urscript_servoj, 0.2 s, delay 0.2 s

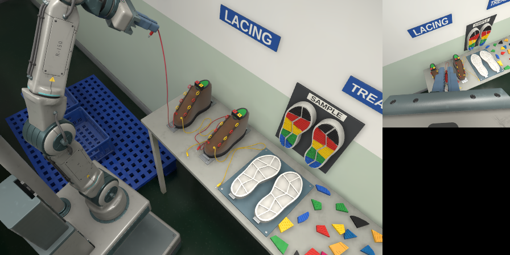R joints -5 -11 -2 51 -23 94 24, 372 -70 618, 69 -34 -64, -49 -87 -7, 6. Torso joints 357. Camera -97 -545 1034, 49 36 -79, 59 -80 0
servoj([-0.0904, -0.1916, -0.0309, 0.8818, -0.3936, 1.6387, 0.4119])
rq_move(242)
set_torso([0.357])

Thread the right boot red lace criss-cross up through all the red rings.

servoj([-0.0283, -0.0451, -0.2303, 0.5588, -0.2207, 1.6297, 0.2689])
rq_move(254)
